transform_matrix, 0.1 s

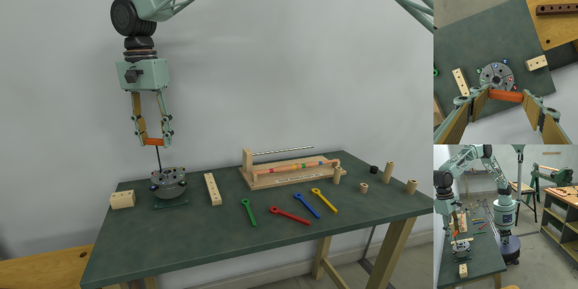R 773 -569 1078, 0 0 -100, 88 -47 0, 73. Base. Camera 699 93 1325, -17 -90 -40, -98 21 -4
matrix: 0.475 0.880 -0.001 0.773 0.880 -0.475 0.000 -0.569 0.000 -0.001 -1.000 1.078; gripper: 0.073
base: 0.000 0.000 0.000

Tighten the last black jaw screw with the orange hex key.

matrix: 0.137 0.991 -0.001 0.774 0.991 -0.137 0.000 -0.569 0.000 -0.001 -1.000 1.078; gripper: 0.064
